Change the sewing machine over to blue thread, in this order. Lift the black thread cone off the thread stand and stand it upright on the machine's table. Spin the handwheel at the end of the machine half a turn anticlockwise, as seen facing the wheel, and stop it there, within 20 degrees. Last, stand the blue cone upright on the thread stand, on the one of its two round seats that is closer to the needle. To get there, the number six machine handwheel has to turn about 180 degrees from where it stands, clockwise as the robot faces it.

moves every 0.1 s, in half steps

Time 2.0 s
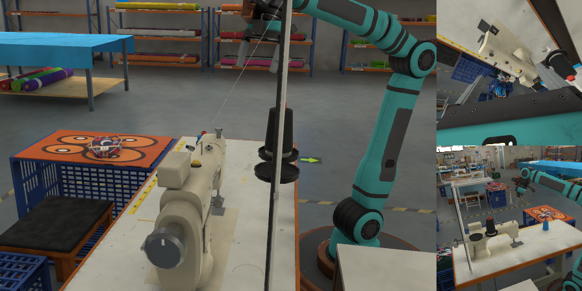C519 R528545545473592472571499429110

R542512365486492512500
R543512364486492512500
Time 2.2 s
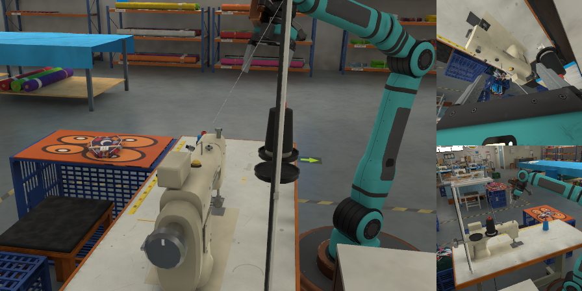C519 R532546533470590468572499431110

R543512364488494511500
R542512365488494511500
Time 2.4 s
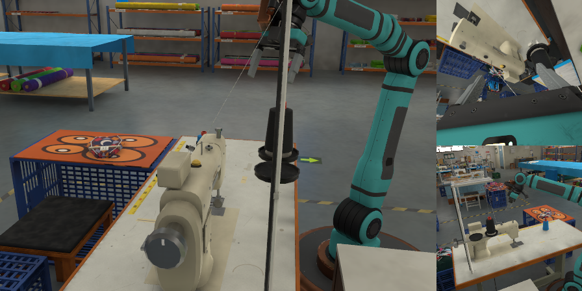C519 R535547521468588465573500432110

R542514365488494511500
R540512372488494511500
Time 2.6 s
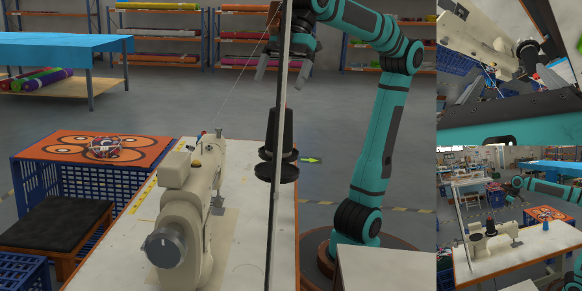C519 R538549513466586463574500433110

R536510383489494509500
R531508404491494508500
